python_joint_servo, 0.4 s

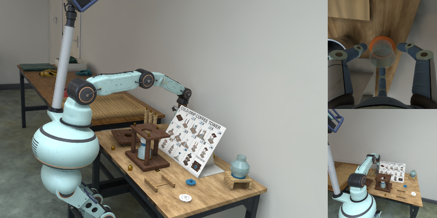R joints -6 68 38 -1 64 31, 668 76 72, 1 0 -100, 91 -41 1, 77, tips 0 -46 147, 40 23 147, -40 23 147. Torso joints 248. Base. Camera -547 -1575 839, 52 80 -30, 85 -52 9
arm.servo_j([-0.109, 1.189, 0.666, -0.023, 1.121, 0.544])
arm.gripper.move(0.077)
arm.move_thumb(0.000, -0.046, 0.147)
arm.move_index(0.040, 0.023, 0.147)
arm.move_middle(-0.040, 0.023, 0.147)
torso.move(0.248)
base.move(0.000, 0.000, 0.000)

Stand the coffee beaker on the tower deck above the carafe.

arm.servo_j([-0.109, 1.188, 0.668, -0.023, 1.119, 0.544])
arm.gripper.move(0.070)
arm.move_thumb(0.000, -0.040, 0.147)
arm.move_index(0.035, 0.020, 0.147)
arm.move_middle(-0.035, 0.020, 0.147)
